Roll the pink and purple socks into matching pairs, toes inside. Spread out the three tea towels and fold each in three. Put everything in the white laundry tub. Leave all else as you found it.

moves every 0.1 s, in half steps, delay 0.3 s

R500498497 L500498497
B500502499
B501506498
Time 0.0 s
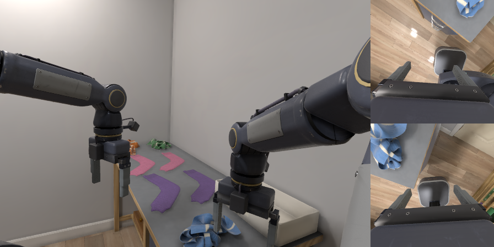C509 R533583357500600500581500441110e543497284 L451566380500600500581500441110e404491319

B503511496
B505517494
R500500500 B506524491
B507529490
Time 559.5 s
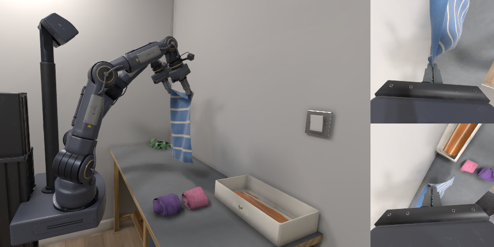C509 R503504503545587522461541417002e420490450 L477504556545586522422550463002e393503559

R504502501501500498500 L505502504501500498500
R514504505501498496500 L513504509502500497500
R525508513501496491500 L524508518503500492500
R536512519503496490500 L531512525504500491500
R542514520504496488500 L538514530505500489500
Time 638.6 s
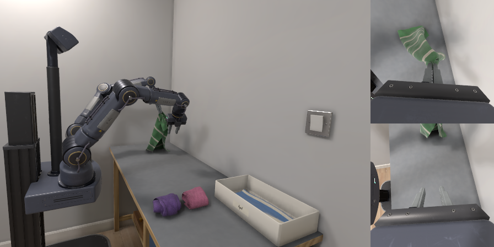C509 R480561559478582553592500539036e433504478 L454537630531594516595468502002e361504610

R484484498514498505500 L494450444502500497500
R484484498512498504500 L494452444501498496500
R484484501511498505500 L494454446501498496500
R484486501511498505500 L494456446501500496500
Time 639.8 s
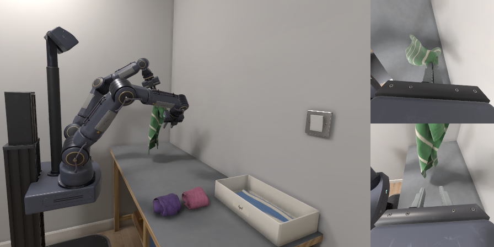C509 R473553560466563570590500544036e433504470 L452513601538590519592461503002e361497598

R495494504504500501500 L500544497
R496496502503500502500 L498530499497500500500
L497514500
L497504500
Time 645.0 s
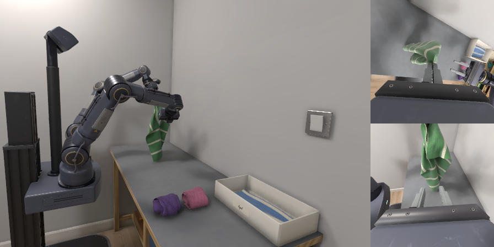C509 R467548564468556577592500539036e429501466 L450524599535592480554463425002e359503611

R494496501502502501500 L495498496500528500500
R494494501 L494498498500528500500
R494494498 L494500498500526500500
R493496500 L496500499500522500500
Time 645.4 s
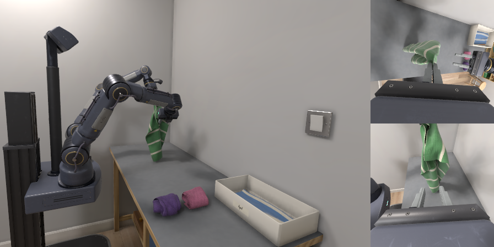C509 R466547564469555577593500538036e428500466 L449524599530591473537463415002e362505613

R494498501500502500500 L496498499500518500500
L497498498500512500500
L497498498
hold
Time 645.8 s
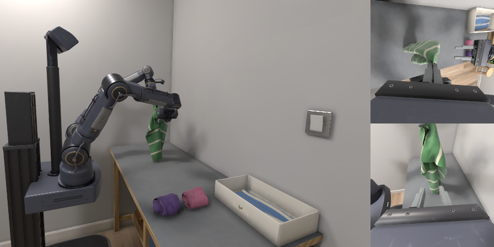C509 R465546564469555578593500537036e427500466 L448524599524591468521462410002e365507613

R498498499
hold
hold
hold
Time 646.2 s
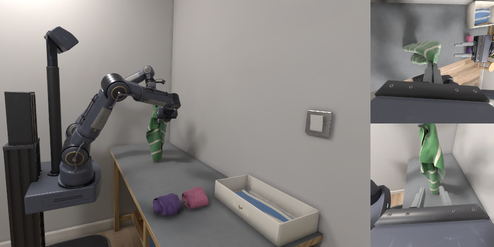C509 R465546564470555578593500536036e427500466 L448524599523591467517462409002e366508613

hold
hold
hold
hold
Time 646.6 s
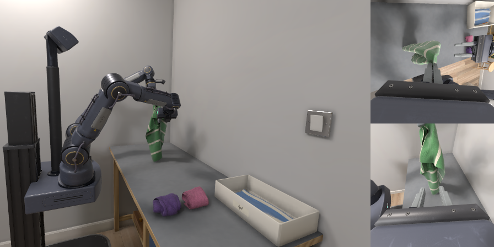C509 R465546564470555578593500536036e427500466 L448524599523591467518462409002e366508613

hold
hold
hold
hold
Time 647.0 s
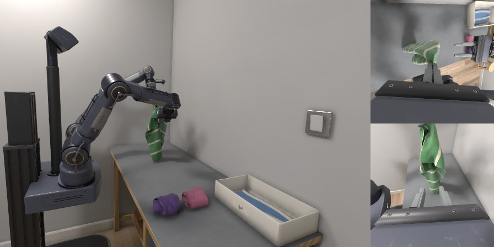C509 R465546564470555578593500536036e427500466 L448524599523591467518462409002e366508613

hold
hold
hold
hold
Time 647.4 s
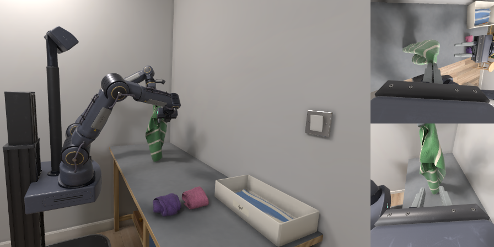C509 R465546564470555578593500536036e427500466 L448524599523591467518462409002e366508613

hold
hold
hold
hold
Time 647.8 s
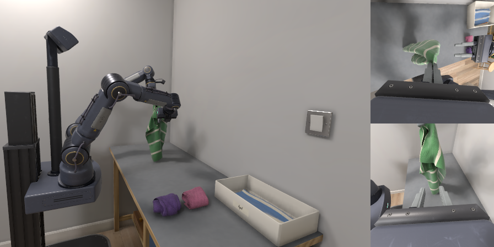C509 R465546564470555578593500536036e427500466 L448524599523591467518462409002e366508613

hold
hold
hold
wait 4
R493498500503506500497
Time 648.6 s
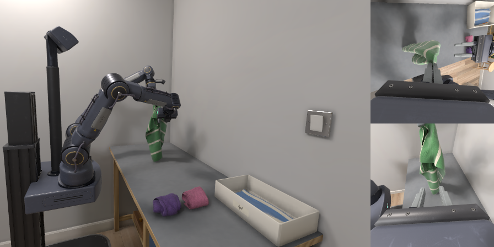C509 R465546564470555578593500536036e427500466 L448524599523591467518462409002e366508613

R484498501507512500500
R474498506510520503500
R469500509513526502500
R466500513515530503500
R468502517515530503500
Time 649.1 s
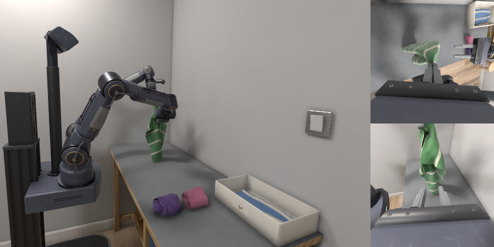C509 R462546565476551583596499528033e422498462 L448524599523591467518462409002e366508613

R466502523514530501500
R467502525514532501500
R469502529514532501500
R472502529513528499500
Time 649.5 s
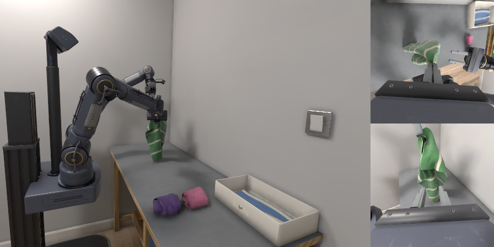C509 R456547569495541591600499506033e414494458 L448524599523591467518462409002e366508613

R477502525511522498500
R482504519507518500500
R489504509503510500500
hold
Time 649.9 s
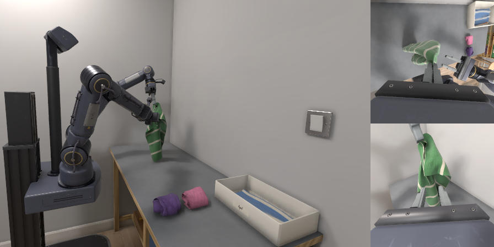C509 R450548575515532594599499485033e413494456 L448524599523591467518462409002e366508613

hold
hold
hold
hold
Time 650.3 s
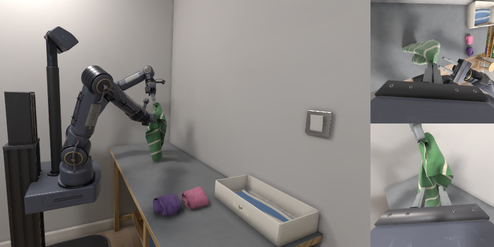C509 R448548577519531593598499480033e413494457 L448524599523591467518462409002e366508613

R501500506
R501502513
R503506520
R505506524500502500500
R506506526
R503508527
